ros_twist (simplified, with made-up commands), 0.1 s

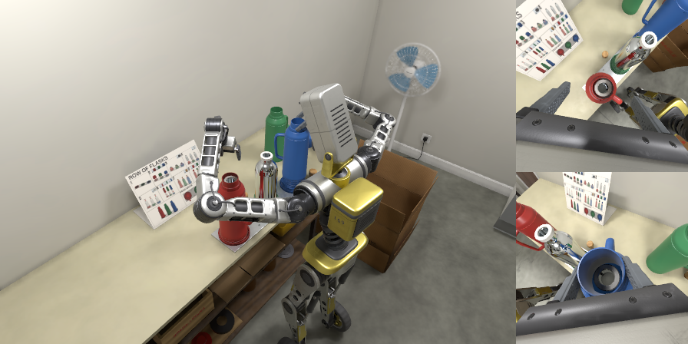R 475 -246 1190, 40 56 -72, 80 -59 -1, 71. L 405 245 1279, 27 -32 -91, -77 -64 0, 110. Base. Camera -510 849 2106, 58 -50 -64, -65 -76 0

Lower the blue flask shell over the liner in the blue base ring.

right_twist: {linear: {x: -0.005, y: -0.007, z: -0.039}, angular: {x: 0.00, y: 0.00, z: 0.00}}
right_gripper: {position: 0.062}
left_twist: {linear: {x: 0.000, y: 0.000, z: 0.000}, angular: {x: 0.00, y: 0.00, z: 0.00}}
left_gripper: {position: 0.110}
cmd_vel: {linear: {x: 0.000, y: 0.000}, angular: {z: 0.00}}
